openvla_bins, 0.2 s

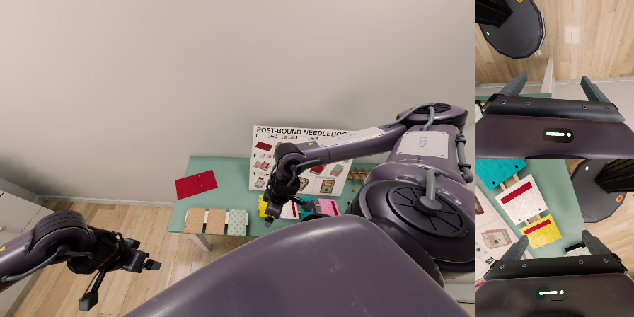R 131 197 610, 0 62 79, -41 72 -56, 110. L -311 329 507, 0 62 78, -98 -16 12, 110. Base. Head -29 52. Camera 1484, 0 -62 -79

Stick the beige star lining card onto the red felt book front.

128 128 128 128 128 128 255 161 112 141 128 161 168 255 128 128 128 128 128
